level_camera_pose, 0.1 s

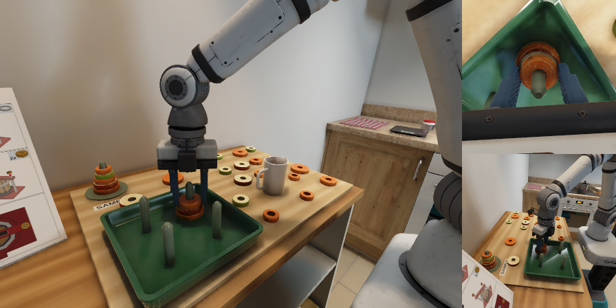R -78 248 404, 1 100 -1, 99 0 13, 46. Base. Camera 306, 1 34 94, 100 -4 0
R481562351501600499599500513046 B500500500

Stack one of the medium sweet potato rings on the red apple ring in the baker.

R481562351500600500599500513061
